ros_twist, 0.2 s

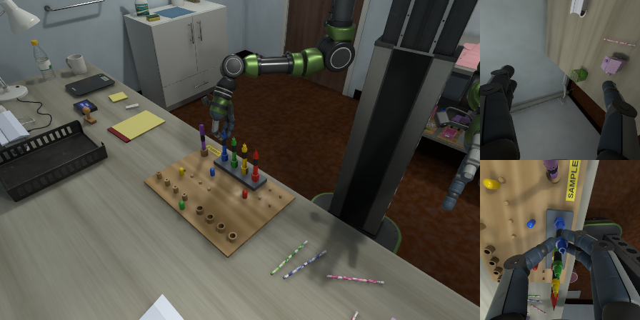R 385 -438 144, -2 1 -100, -100 -5 2, 7, tips 0 -13 145, 12 10 147, -12 12 147. L 545 222 406, 86 0 -51, -51 0 -86, 126, tips 0 75 145, 12 -74 147, -12 -74 147. Base. Camera 1047 142 775, -60 -46 -65, -60 80 -1

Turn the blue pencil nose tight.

right_twist: {linear: {x: 0.003, y: -0.003, z: 0.000}, angular: {x: 0.00, y: 0.00, z: -1.47}}
right_gripper: {position: 0.000}
right_thumb: {thumb_x: 0.000, thumb_y: 0.000, thumb_z: 0.000}
right_index: {index_x: 0.000, index_y: -0.007, index_z: -0.002}
right_middle: {middle_x: 0.000, middle_y: -0.005, middle_z: -0.002}
left_twist: {linear: {x: 0.000, y: 0.000, z: 0.000}, angular: {x: 0.00, y: 0.00, z: 0.00}}
left_gripper: {position: 0.126}
left_thumb: {thumb_x: 0.000, thumb_y: 0.000, thumb_z: 0.000}
left_index: {index_x: 0.000, index_y: 0.000, index_z: 0.000}
left_middle: {middle_x: 0.000, middle_y: 0.000, middle_z: 0.000}
cmd_vel: {linear: {x: 0.000, y: 0.000}, angular: {z: 0.00}}
